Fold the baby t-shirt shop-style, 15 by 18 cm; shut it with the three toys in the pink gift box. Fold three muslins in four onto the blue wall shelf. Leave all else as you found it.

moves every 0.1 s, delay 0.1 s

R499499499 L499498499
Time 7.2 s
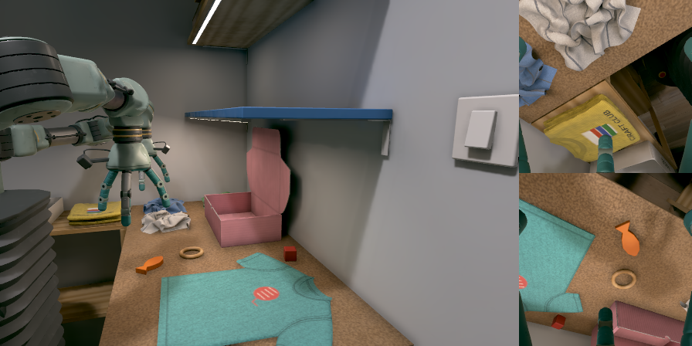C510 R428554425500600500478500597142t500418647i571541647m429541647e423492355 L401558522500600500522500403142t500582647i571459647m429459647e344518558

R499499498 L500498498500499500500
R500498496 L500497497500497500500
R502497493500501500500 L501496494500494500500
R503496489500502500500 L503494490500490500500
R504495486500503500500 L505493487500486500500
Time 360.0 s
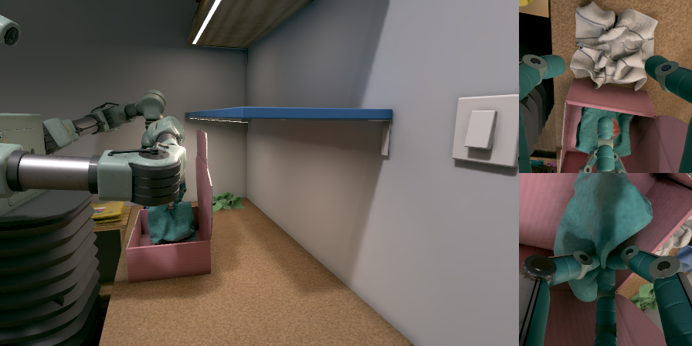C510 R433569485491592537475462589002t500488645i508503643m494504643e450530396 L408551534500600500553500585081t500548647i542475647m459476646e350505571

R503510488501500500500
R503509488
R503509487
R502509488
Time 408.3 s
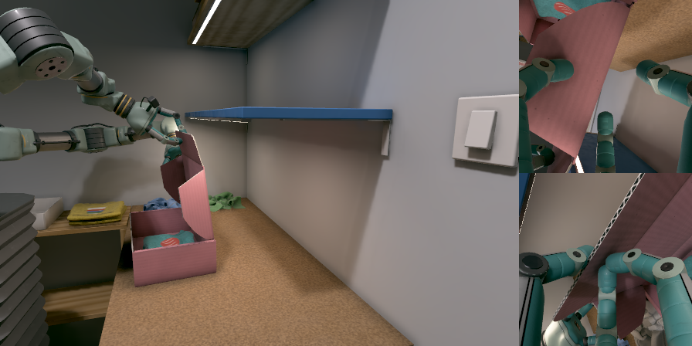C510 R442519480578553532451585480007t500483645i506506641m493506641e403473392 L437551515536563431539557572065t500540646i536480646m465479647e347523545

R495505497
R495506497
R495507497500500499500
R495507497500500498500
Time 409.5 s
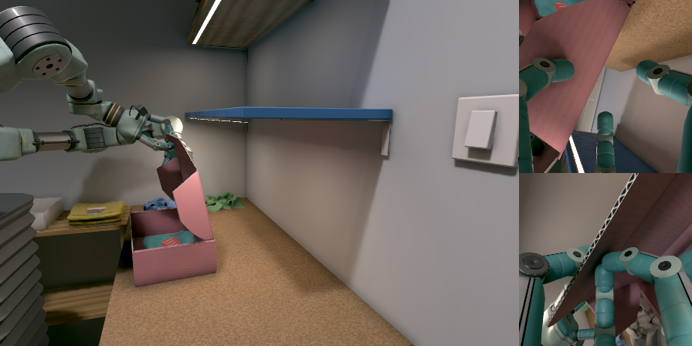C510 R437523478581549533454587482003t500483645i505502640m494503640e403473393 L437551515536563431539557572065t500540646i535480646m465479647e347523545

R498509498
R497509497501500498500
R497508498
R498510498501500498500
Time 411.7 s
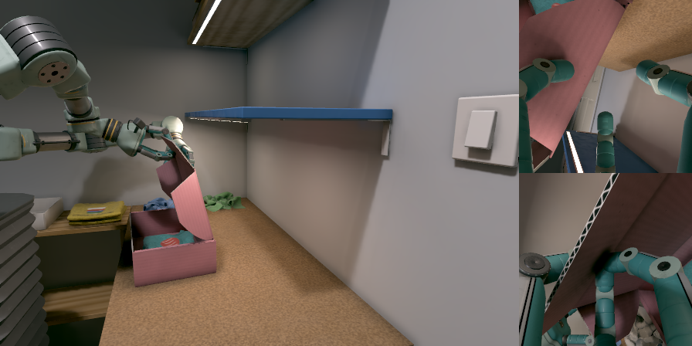C510 R438528479585539535464592485002t500484644i505502640m494503640e403475396 L438551516536563431540556573065t500540646i535479646m465479647e347523545

R506501502502499495500 L500500501
R506501502502500496500 L501499501500499499500
R506501502502500496500 L500499501
R506502502502500496500e498504507 L500499501
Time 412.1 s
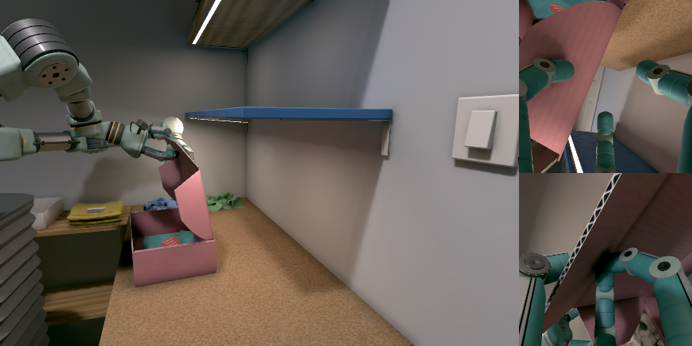C510 R440528480587534536468594487002t500485644i505503640m494503640e403476396 L438551516537562431540556573065t500540646i535479646m465479647e347524545

R506502502501500496500e497503507 L500499501
R506502503501500496500e496502508 L500499501501500499500
R507502503502500496500e496502508 L500499501
R507502502502500496500e495500509 L500499501
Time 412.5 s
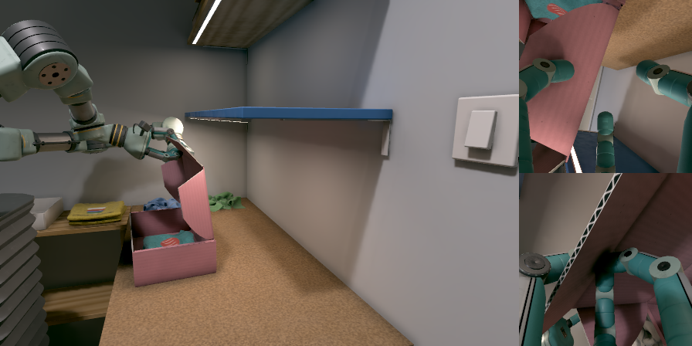C510 R443528481588530537472595488002t500485644i505502640m494502640e402476398 L438552517538562432540555573065t500540646i535479646m465479647e347524545

R506502502501500496500e495501509 L500500501500499499500
R506502502501500496500e494500509 L500500500
R506502502502500497500e494501509 L500499500
R504503501501499497500e495501508 L500498500
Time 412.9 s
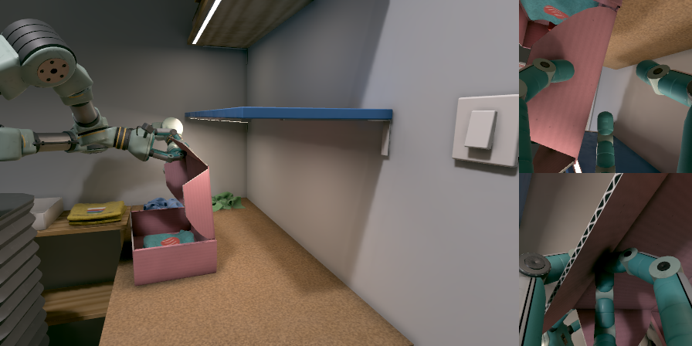C510 R445528482589525537477597490002t500485644i505502640m494502640e400475401 L439552518540562432540554574065t500540646i535479646m465479647e346524545

R502504500e497503507
R500506500e498504507
R499508499e499505507
R499509499e499506507
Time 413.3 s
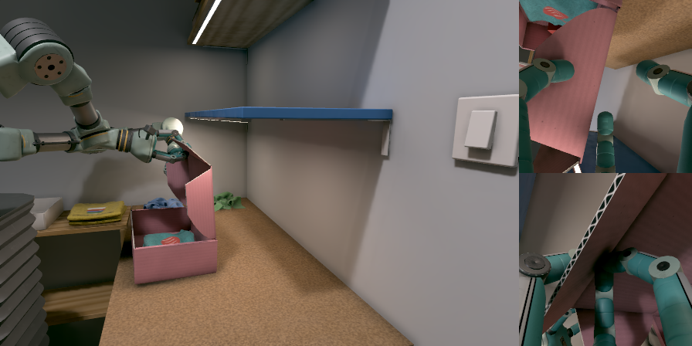C510 R446529482590523538479597491002t500484645i505502640m494502640e398474402 L439552519540562432540554573065t500540646i535479646m465479647e346524545

R499509499500500500500
hold
hold
hold
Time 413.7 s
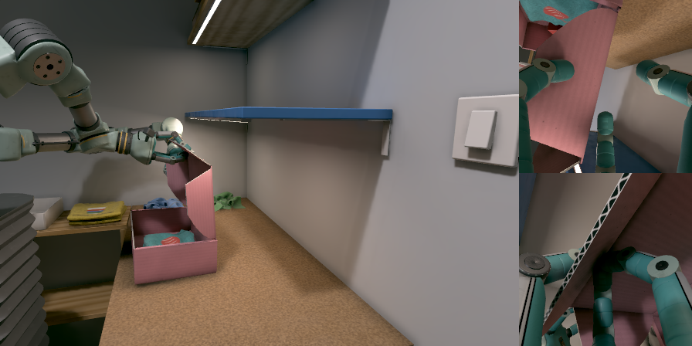C510 R446530482590522538480598492002t500484645i505500640m494500640e397474403 L439552518540562432540554573065t500540646i535479646m465479647e347524545

L500499499
hold
L501500500
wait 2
L500499499
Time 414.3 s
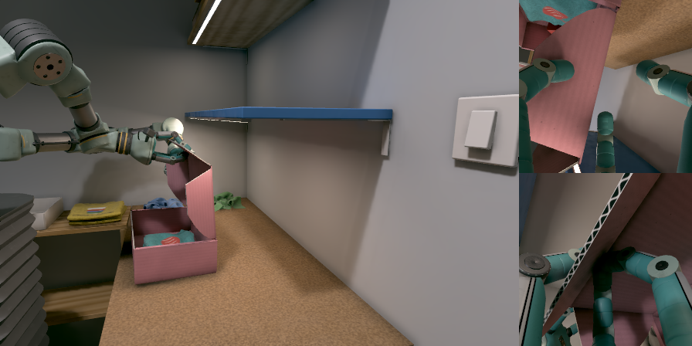C510 R446530482590521538480598492002t500484645i505500640m494500640e397474403 L439552519540562432540555573065t500540646i535479646m465479647e347524545

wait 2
R499507499
R498507499
R497507498
R496508498
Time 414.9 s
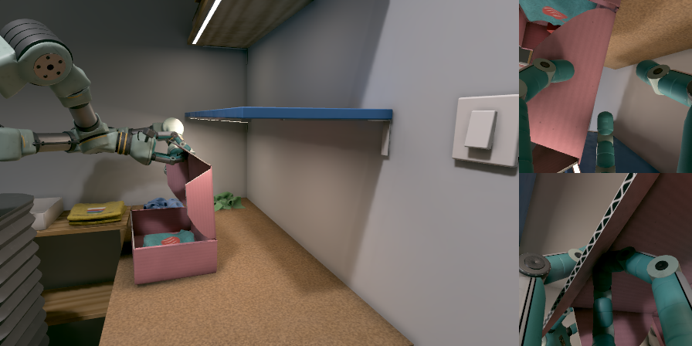C510 R446530482590521538480598492002t500484645i505500640m494500640e397474403 L439552519540562432540554573065t500540646i535479646m465479647e347524545

R496509498499500502500
R496509498
R496510498
R495510498499500502500
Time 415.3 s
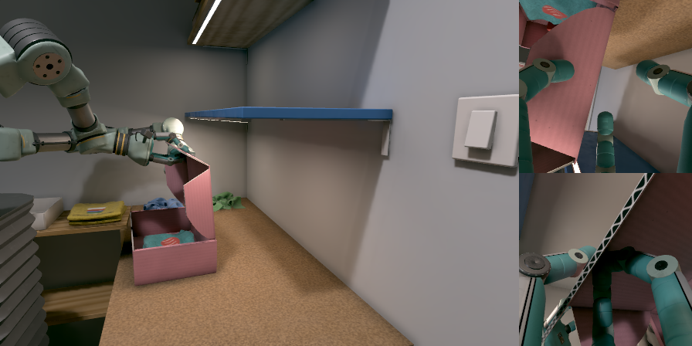C510 R444530481590522538480598492002t500484645i505499640m494499640e397474404 L439552519540562432540554573065t500540646i535479646m465479647e347524545

R495511498
R496510498498500503500
R496510498t500519490
R496510498498500503500
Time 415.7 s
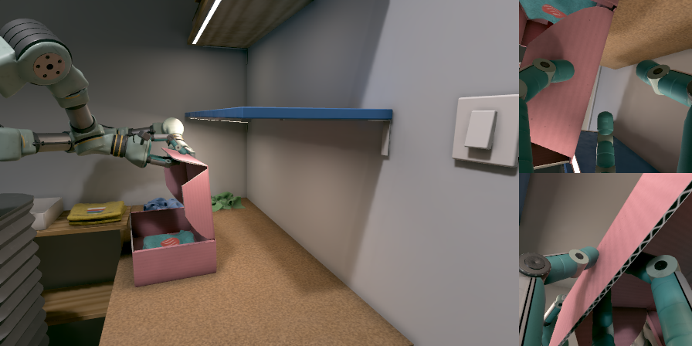C510 R443532481590523537478597491001t500485644i505499640m494499640e396474404 L439552519540562432540554573065t500540646i535479646m465479647e347524545

R496511498
R496511498499500503500
R497510498499500503500
R498509499
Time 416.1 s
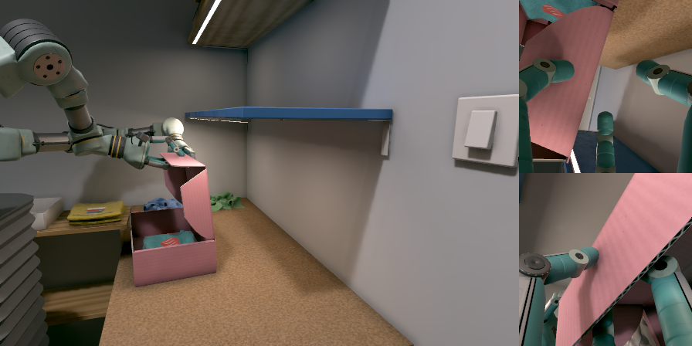C510 R442534480589525537477597491001t500485644i505500640m494500640e396474404 L439552519540562432540554573065t500540646i535479646m465479647e347524545

R499508499
hold
R499507499498499502500
hold
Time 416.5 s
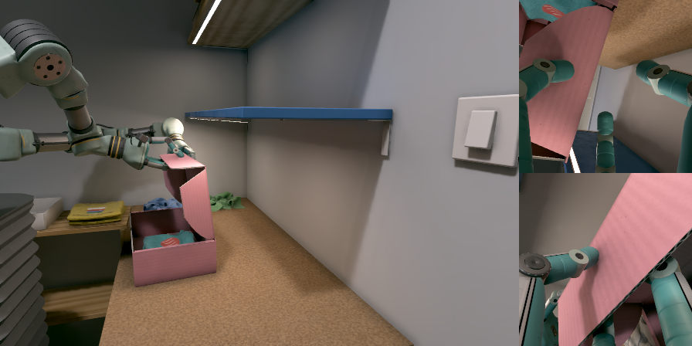C510 R441534480589525537476597491001t500485644i505500640m494500640e397474404 L439552519540562432540554573065t500540646i535479646m465479647e347524545

hold
R500507499499500502500
hold
hold
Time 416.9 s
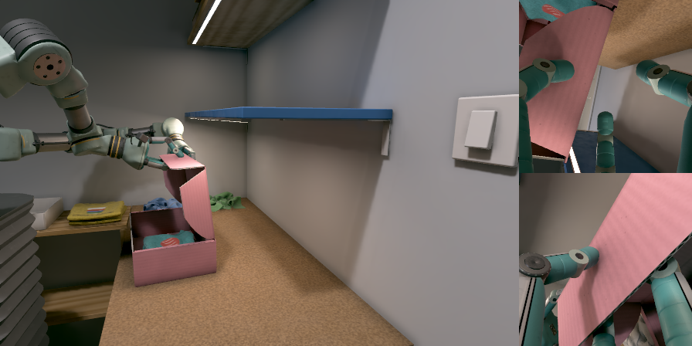C510 R441534480589526537476597490001t500485644i505500641m494501640e397474404 L439552519540562432540554573065t500540646i535479646m465479647e347524545

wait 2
R499507499
hold
R499507499499500503500t500518491i485494489
R499506499t500515493i488495492m512496493
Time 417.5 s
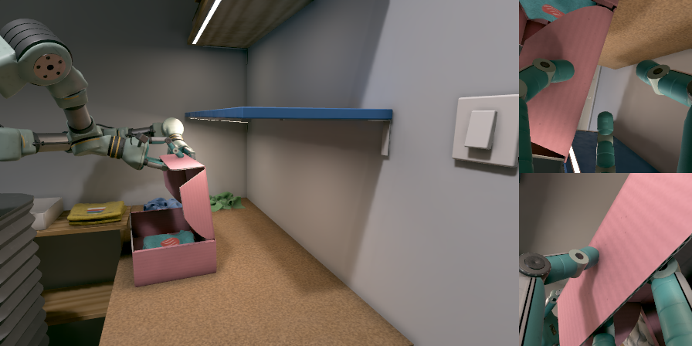C510 R441534480589526537476597490001t500485644i505500641m494501641e397474404 L439552519540562432540554573065t500540646i535479646m465479647e347524545

R498506499498500503500t500512494i491497494m508498495
Rt500511495i493498495m507499496
R498507499498500503500t500507498i498501499m502501499
R498507498t500499501i508506504m493506504
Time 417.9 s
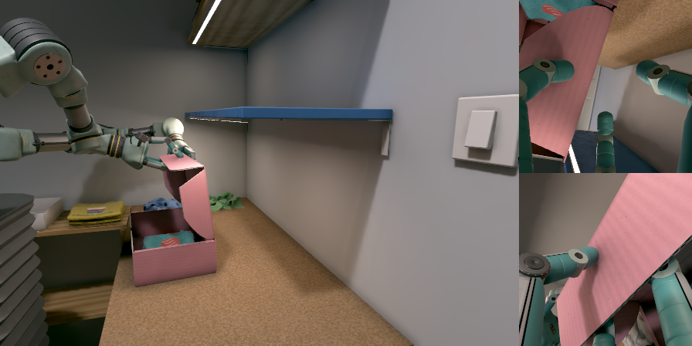C510 R441534480589528537474596489002t500484644i505501641m494501641e397474403 L439552519540562432540554573065t500540646i535479646m465479647e347524545

R498506498498500503500t500495502i512509505m489509505
R498505499499500503500t500495501i514509505m488509505
R497503499499500503500t500498500
R497503498499500503500t500500498i507504501m493504501
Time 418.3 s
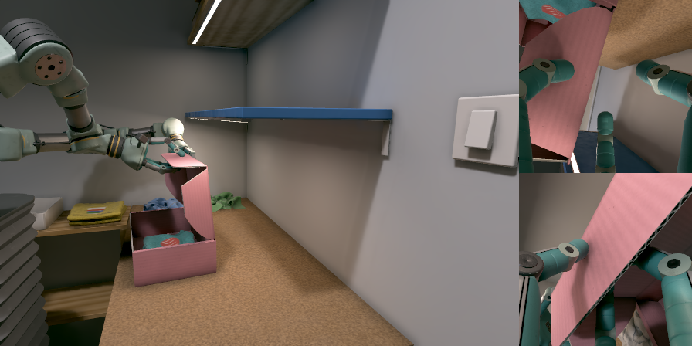C510 R440536480588531537471595488031t500471648i518510646m482511646e397474403 L439552519540562432540555573065t500540646i535479646m465479647e347524545

R497502498t500503498m496502500
R497502498499500503500t500503497i504503500m495503500
R496503498t500505497i503502500m497502500
R496504498498499503500t500503497i504503500m495503500
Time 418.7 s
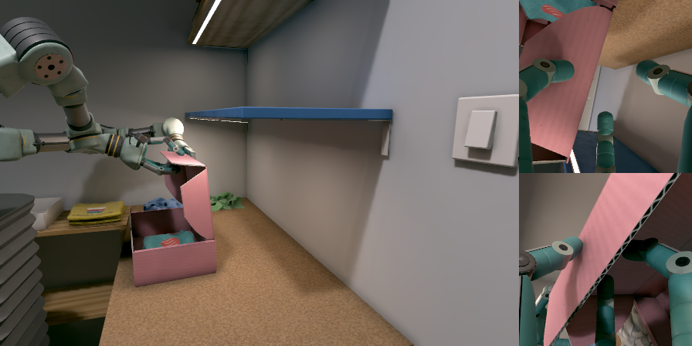C510 R439536479587533536469594488040t500468647i523513647m477513647e397474402 L439552519540562432540555573065t500540646i535479646m465479647e347524545

R495505497498499503500m497502500
R495506497498500503500t500503498i504502500m496502500
R495506498499500503500t500504499
R495507498499500503500
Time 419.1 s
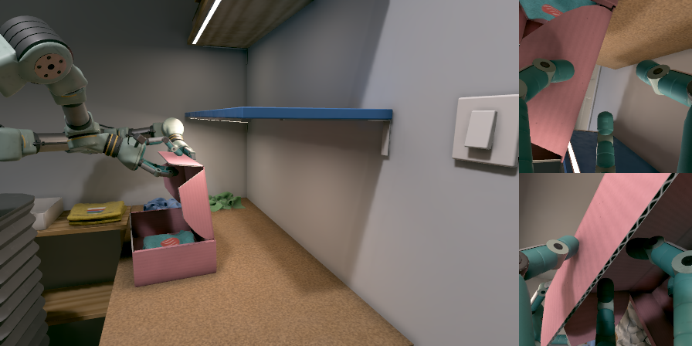C510 R438537479586537536466593486050t500464646i527516647m473516647e398474402 L439552519540562432540554573065t500540646i535479646m465479647e347524545

R495508497498500504500t500506499i502501500m498501500
R495508497498500504500t500507499i502501500
R496508498498500504500i502501500m498501500
R496508498498500505500t500509499
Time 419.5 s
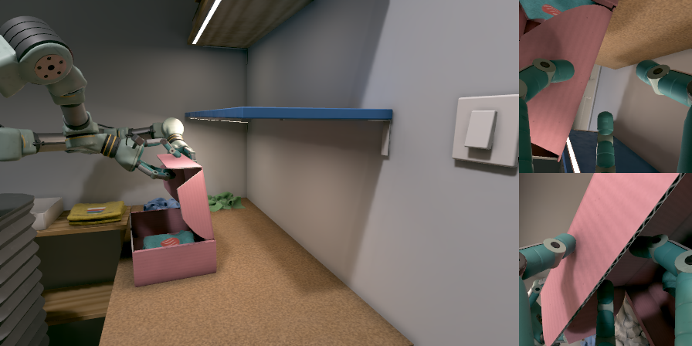C510 R436539478585539535463592485054t500461647i529517647m471517647e398474401 L439552519540562432540554573065t500540646i535479646m465479647e347524545

R496509498497500506500t500510498
R496509498497499506500t500511498
R497509498497499506500t500513498
R497509498497500506500
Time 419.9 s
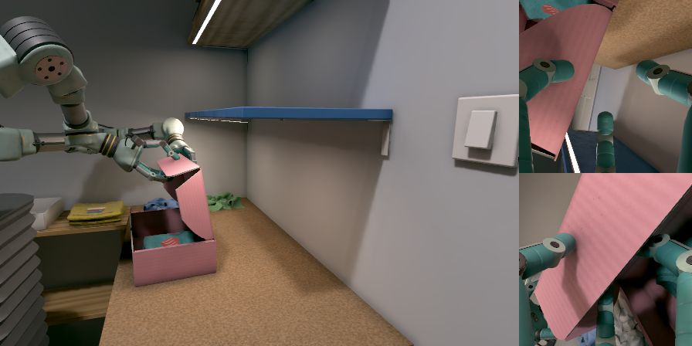C510 R435540477583544535459590483056t500461647i530517647m470517647e399474400 L439552519540562432540554573065t500540646i535479646m465479647e347524545

R498508499497500505500t500514498
R499507499498500504500t500514497
Rt500515497
hold
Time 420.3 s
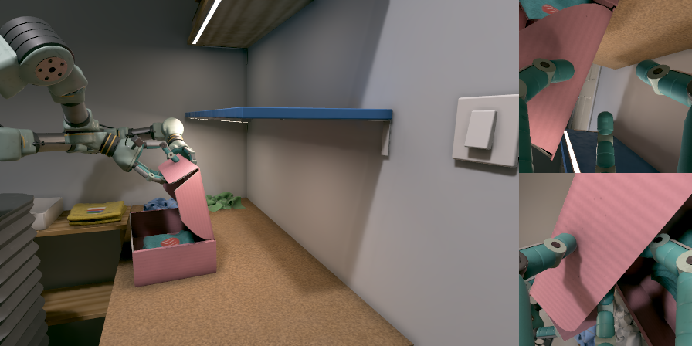C510 R434541477581548534456588482055t500462647i530517647m470517647e400475400 L439552519540562432540554573065t500540646i535479646m465479647e347524545

Rt500516497
Rt500516496
Rt500517496
hold
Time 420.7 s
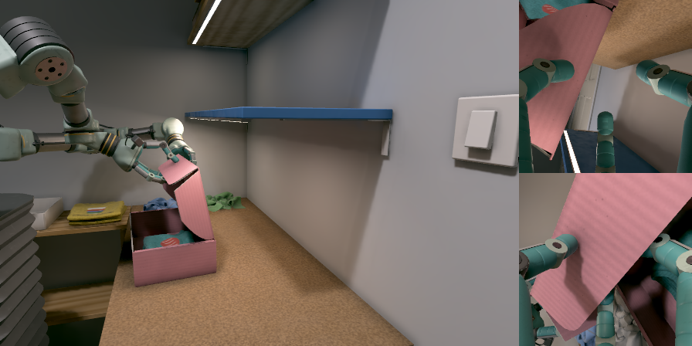C510 R434541477581548534456588482055t500463647i530517647m470517647e400475399 L439552519540562432540554573065t500540646i535479646m465479647e347524545

R500507499t500517496
R501508500
R501509500
R502510500t500517496e502505503
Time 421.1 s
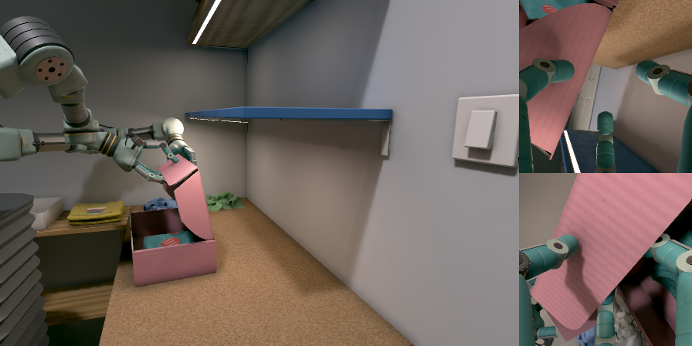C510 R434541477581547534456588482054t500464647i530517647m470517647e400475399 L439552519540562432540554574065t500540646i535479646m465479647e347524545

R502510500t500517495
R502511500t500518495
hold
Rt500519495
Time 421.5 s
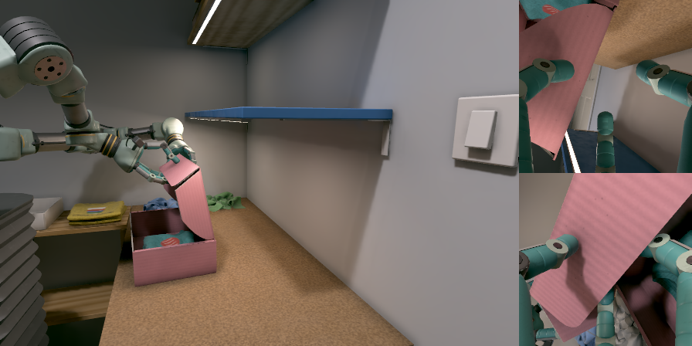C510 R435542477581547534456588482052t500467646i530517647m470517647e399474400 L439552519540562432540554574065t500540646i535479646m465479647e347524545

Rt500511497
Rt500504499
Rt500499500
Rt500497501
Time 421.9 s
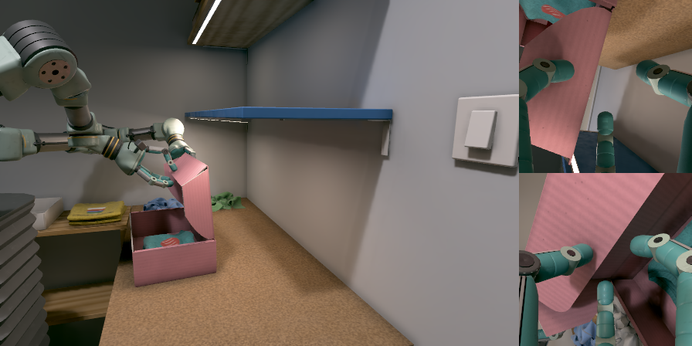C510 R435544478580549534455587481045t500478644i530517647m470517647e400475400 L439552519540562432540554573065t500540646i535479646m465479647e347524545

Rt500495501
Rt500495502
Rt500495501
Rt500496501
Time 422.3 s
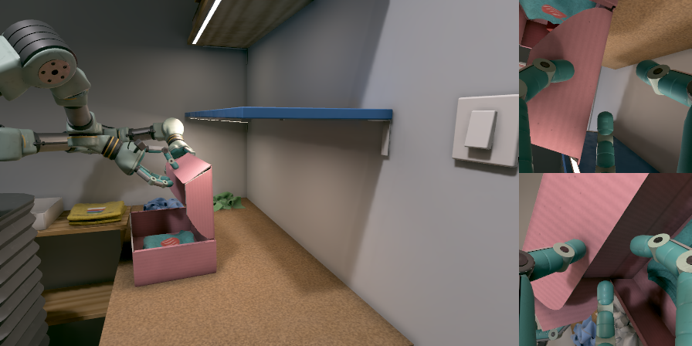C510 R435544478580549534454587481051t500469646i530517647m470517647e400475400 L439552519540562432540555573065t500540646i535479646m465479647e347524545

Rt500497501
hold
Rt500499500
hold
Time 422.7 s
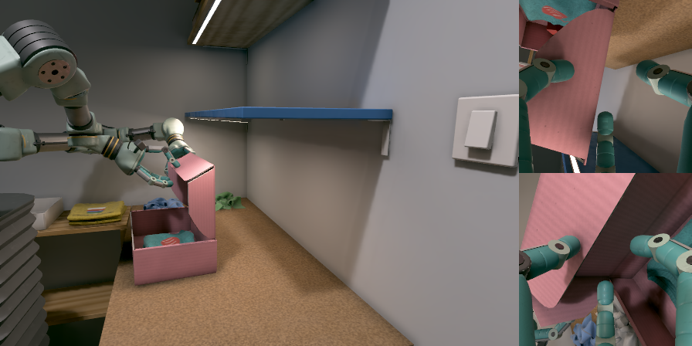C510 R435544478580550534454587481053t500465647i530517647m470517647e400475400 L439552519540562432540555573065t500540646i535479646m465479647e347524545

R500499499
R499497498
R498493498t500502500
R496489497
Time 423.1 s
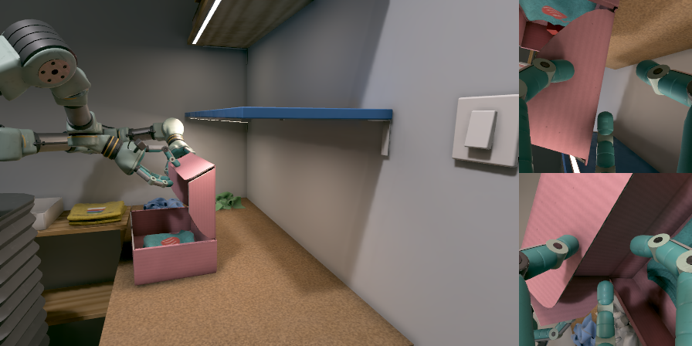C510 R435544478580550534454587481054t500464647i530517647m470517647e400475400 L439552519540562432540555573065t500540646i535479646m465479647e347524545

R496485497
R496481497t500502500
R497479498
R499479498
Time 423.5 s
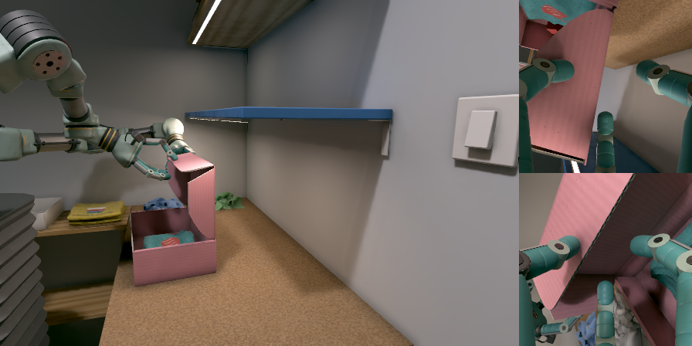C510 R434538477580550534454587481053t500466647i530517647m470517647e399472398 L439552519540562432540555573065t500540646i535479646m465479647e347524545

R500478499
R502477500
R503478500
R504479501t500499500
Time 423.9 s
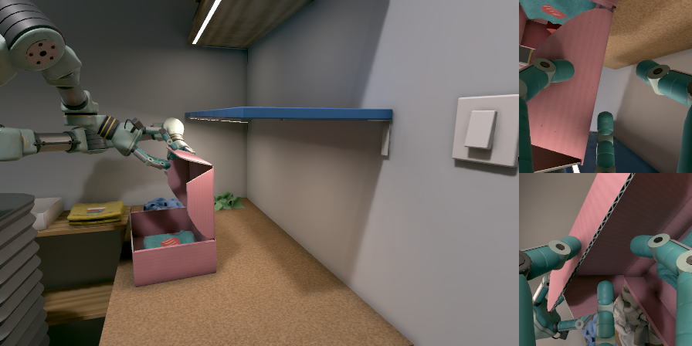C510 R434530477580550533454587481053t500466647i530517647m470517647e398468396 L439552519540562432540555573065t500540646i535479646m465479647e347524545

R504483500
R502487498501500501500
R500491495502500502500
R499493492504501504500
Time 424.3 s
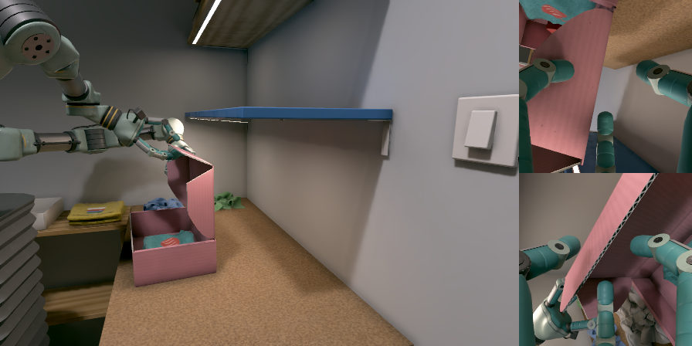C510 R436525477579551534453586481053t500465647i530517647m470517647e397466393 L439552519540562432540555573065t500540646i535479646m465479647e347524545

R498494489505501505500t500499500i501501500m499500500
R498494486506502507500
R497494484507502508500t500499500m499501500
R497495481509503509500i501500500
